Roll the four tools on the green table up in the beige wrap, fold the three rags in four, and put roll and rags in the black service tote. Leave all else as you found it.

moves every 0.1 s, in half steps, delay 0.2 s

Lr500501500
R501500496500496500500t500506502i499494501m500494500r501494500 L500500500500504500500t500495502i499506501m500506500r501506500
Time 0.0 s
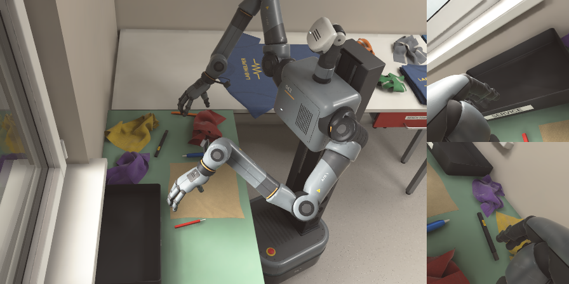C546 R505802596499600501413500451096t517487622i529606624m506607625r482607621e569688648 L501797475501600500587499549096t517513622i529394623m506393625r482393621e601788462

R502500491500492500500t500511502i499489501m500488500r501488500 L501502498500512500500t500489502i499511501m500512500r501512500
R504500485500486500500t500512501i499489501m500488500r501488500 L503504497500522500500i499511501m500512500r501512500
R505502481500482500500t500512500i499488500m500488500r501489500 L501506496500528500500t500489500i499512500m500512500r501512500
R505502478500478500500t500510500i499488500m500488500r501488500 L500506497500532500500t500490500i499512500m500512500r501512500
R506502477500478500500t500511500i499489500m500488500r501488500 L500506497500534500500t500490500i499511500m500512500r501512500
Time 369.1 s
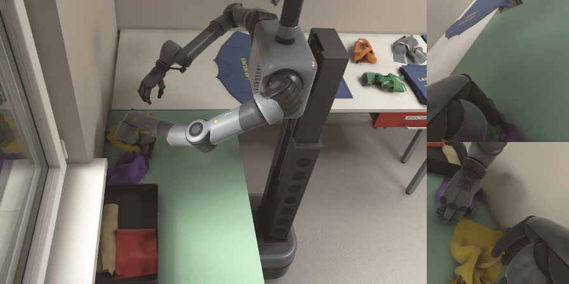C546 R459798605500600500423500436040t517518623i526575625m506575625r485575621e544734679 L458833553499600500447500415000t514457623i524452624m506450624r487453621e512745498

L503474497
L503474497500496500500m500510495
L503474497500492500500
L503474497501490498500
L503474497501490498500t504491497i500504498m500503498r500496500
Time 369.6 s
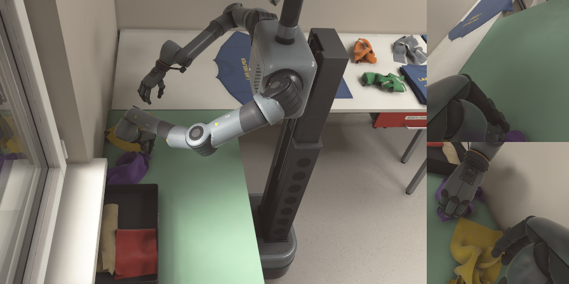C546 R459798605500600500423500436040t517518623i526575625m506575625r485575621e544734679 L459828553500600500449500414000t514456622i524452624m506449625r487453621e512744492

L501476496500490500500
L503482497500492500500t504486494i499507496m500505497
L501488498t504482493i499510495m500506497
L501494498500498500500t504486494i499508496m500505497
Lt503492496i500505498m500503498
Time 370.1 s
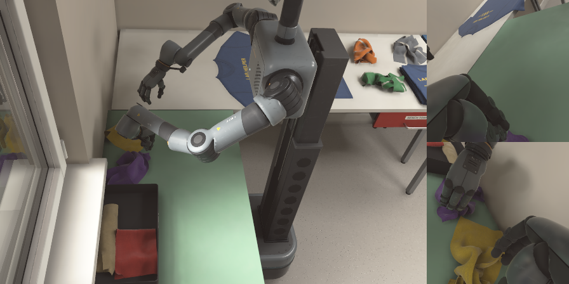C546 R459798605500600500423500436040t517518623i526575625m506575625r485575621e544734679 L459821552500600500457500410000t515457623i524450625m506449625r487449621e514743485

L500500500t502500499i500501500m500501500
Li500500501
Lt501500500m500501500
L499502502500496500500t501505500i501494500m500495500r500494500
L499504504500490500500t500515501i501485501m500489501r499489500
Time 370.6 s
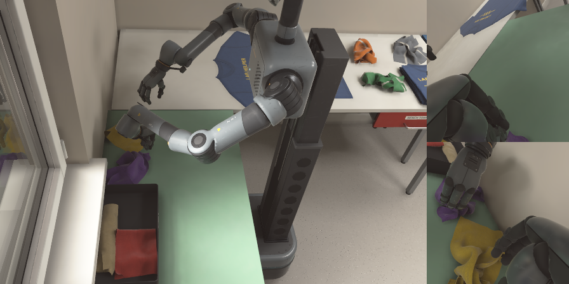C546 R459798605500600500423500436040t517518623i526575625m506575625r485575621e544734679 L459820552500600500458500409000t515458622i524449625m506448625r487449621e514743484

L498506506501484498500t500521501i502483500m500480500r498478501
L496508507501480498500i501484501r499484500
L496510507502478501500t501510500i501489499m500488499r499489499e507502488
L496510507502478501500
L496510507500478500500i500497499m500498500
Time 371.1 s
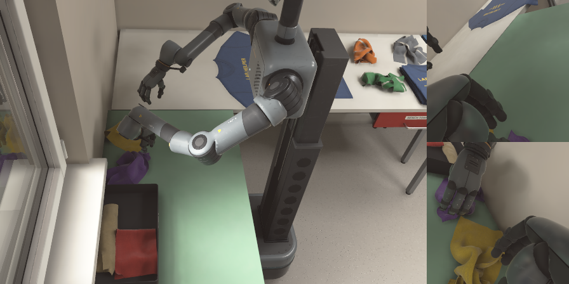C546 R459798605500600500423500436040t517518623i526575625m506575625r485575621e544734679 L459822553501600501468501405028t515477624i525432626m506432625r485430622e515745483

L498510509500478500500
L498512506502480501500t500499500i500501500
L497514503502484501500
L497516500500488500500
L498518499500490500500
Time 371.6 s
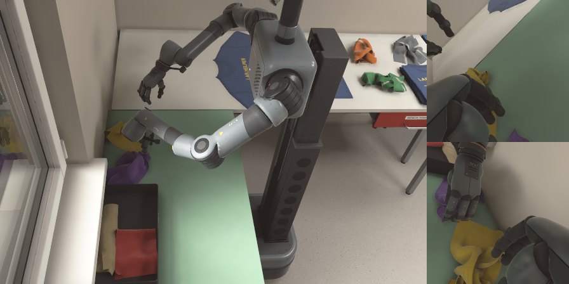C546 R459799605500600500423500436040t517518623i526575625m506575625r485575621e544734679 L458825555501600501488501401037t516480623i526426625m506427625r485427621e517746481

L499520494500492500500
L499518492
L498516490
L499514489
L499512492
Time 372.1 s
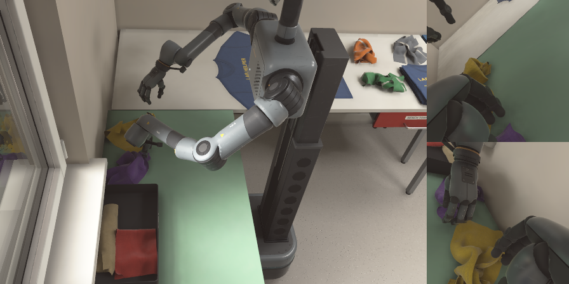C546 R459798605500600500423500436040t517518623i526575625m506575625r485575621e544734679 L457829554501600501496501400036t517479623i526427625m506427625r485427621e519748481

L499508494
hold
hold
hold
hold
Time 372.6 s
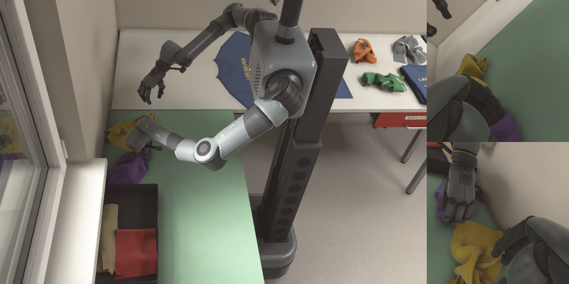C546 R459798605500600500423500436040t517518623i526575625m506575625r485575621e544734679 L457832552500600501496501400036t517479623i526427625m506427625r485427621e519749481

hold
L500502500
L500504500
L500508500
L500508500
L500508500
hold
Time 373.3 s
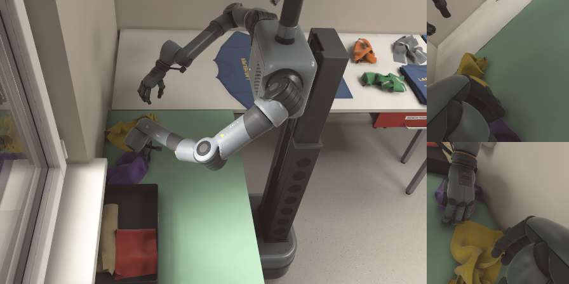C546 R459798605500600500423500436040t517518623i526575625m506575625r485575621e544734679 L457833552500600501496501400036t517479623i526427625m506427625r485427621e519749482

hold
Lt500501501
L501508498
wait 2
Lt500497500i500503500m500503500r500502500
Lt500495500i500505500m500505500r500504500
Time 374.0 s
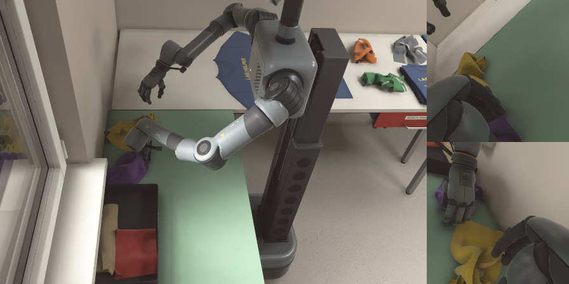C546 R459798605500600500423500436040t517518623i526575625m506575625r485575621e544734679 L457833553500600501496501400036t517479624i526427625m506427625r485427621e519749482

L501508498t500495500i499505500m500505500r500504500
L500506500t500495500i499505500m500505500r500504500
L502506501t500495500i499505500m500505500r500504500
Lt500495500i499506500m500505500r500504500
L503504500t500495500i499506500m500506500r500504500
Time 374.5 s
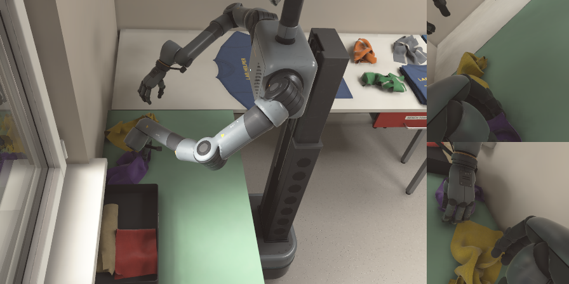C546 R459798605500600500423500436040t517518623i526575625m506575625r485575621e544734679 L457833552500600501496501400027t516476624i525433625m506432625r485431621e519749482

Lt501494500i499506500m500506500r500504500
Lt501494500i499506500m500506500r500504500
Lt501494500i499506500m500506500r500504500
L502506501t501494500i499506500m500506500r500504500
Lt500494500i499507500m500506500r500504500
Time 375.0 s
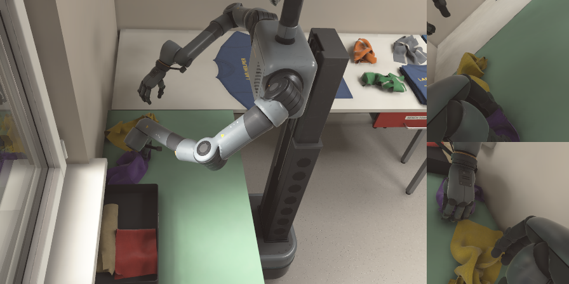C546 R459798605500600500423500436040t517518623i526575625m506575625r485575621e544734679 L457833552500600501496501400013t516470624i525441625m506440625r486437621e519749482

Lt500493499i499507499m500506499r500504500
Lt500493499m500507499r500504500
Lt501496499m500504499r500505500
Lt502486496i499508497m500504498r501509500
Lt504474490i499515494m500508496r501508500
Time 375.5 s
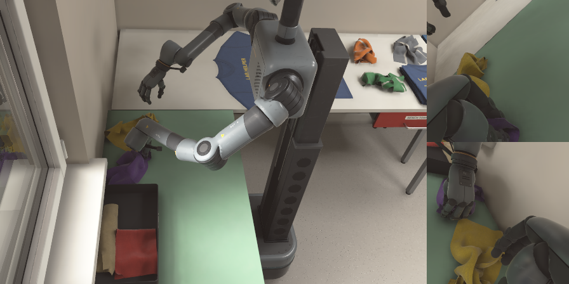C546 R459798605500600500423500436040t517518623i526575625m506575625r485575621e544734679 L457833552500600501496501400000t516464624i524449625m506448626r487444621e519749482

Lt505466484i498520491m500510494
hold
Lm500509495
hold
L500506500t505469485i498519491
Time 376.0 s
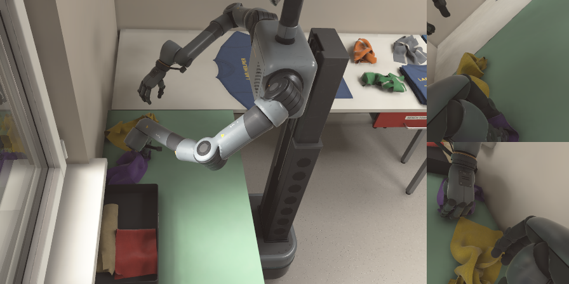C546 R459798605500600500423500436040t517518623i526575625m506575625r485575621e544734679 L457833552500600501496501400000t516461623i524450625m506450624r487452621e519749482

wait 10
L500496500
L501492498500498500500
L501484498
L503478500
L503472500500498500500
L501472498
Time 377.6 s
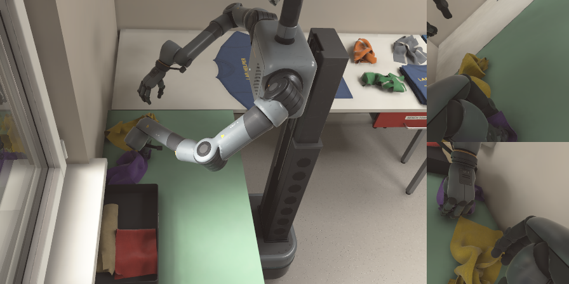C546 R459799605500600500423500436040t517518623i526575625m506575625r485575621e544734679 L457832552500600501497501400000t516460623i524451625m506450624r487452621e519749480

L500472497498496499500
L501474498500496500500
L503474497500496500500
L504474495500496500500
L501472496500494500500
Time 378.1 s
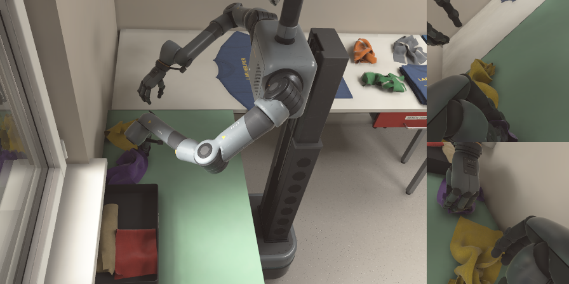C546 R459798605500600500423500436040t517518623i526575625m506575625r485575621e544734679 L457824552500600501499501400000t516459623i524451625m506450624r487452621e520747476

L501474496500494500500
L500480497
L501488498500498500500
hold
L500498500
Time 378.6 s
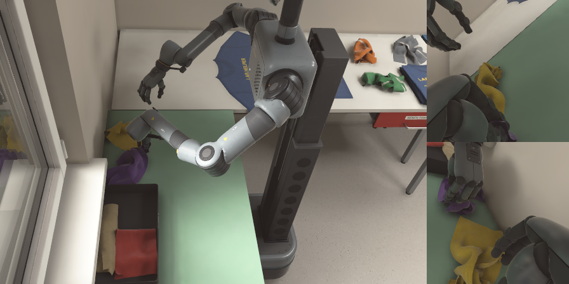C546 R459798605500600500423500436040t517518623i526575625m506575625r485575621e544734679 L458817551500600500503500400000t516459623i524451625m506450624r487452621e521744472

hold
hold
L501482496502496501500
L500464490503490500500
L500444484504486501500e509476464
L500432482504484501500
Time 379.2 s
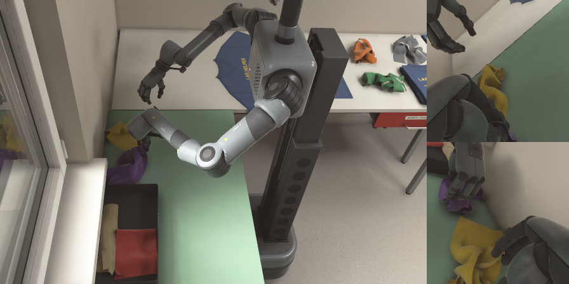C546 R459799605500600500423500436040t517518623i526575625m506575625r485575621e544734679 L458814550500600501506501400000t516459623i524451625m506450624r487452621e521744470

L500426482507482501500
L500426482507480501500
L500426482507480501500
L500424482506482502500
L500426482506482502500
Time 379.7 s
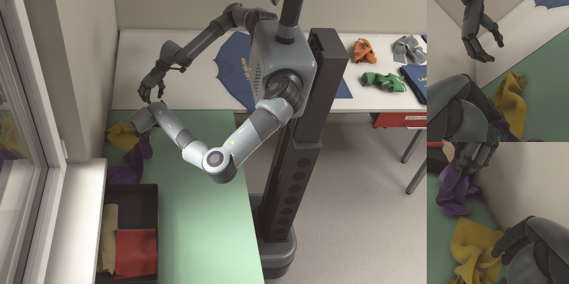C546 R459799605500600500423500436040t517518623i526575625m506575625r485575621e544734679 L457795546498600506523507403000t516459623i524451625m506451624r487452621e525738460

L498430483507480501500
L496436486509478505500
L493442489511474509500
L495446491512472507500
L495446491512474507500
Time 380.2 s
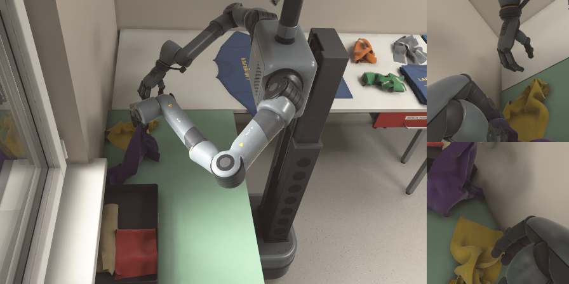C546 R459798605500600500423500436040t517518623i526575625m506575625r485575621e544734679 L456776542493599512540514410000t516459623i524451625m506451624r487452621e531732451

L495446491512474510500e524492481
L494446492512474510500
L495446491512474510500
L495444491512472510500
L495448491511472509500
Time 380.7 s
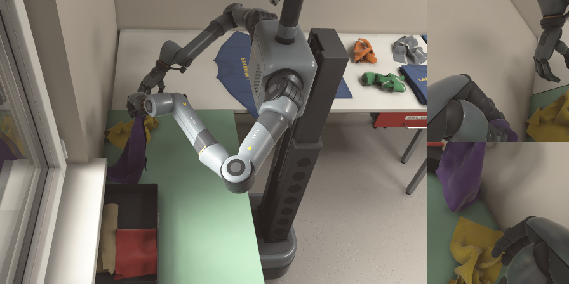C546 R459798605500600500423500436040t517518623i526575625m506575625r485575621e544734679 L454761539480596520560528425000t516459623i524451625m506451624r487452621e537730446

L494448492511474509500
L494446492512474510500
L494446492512472510500
L495450496510472510500
L495454496505472512500
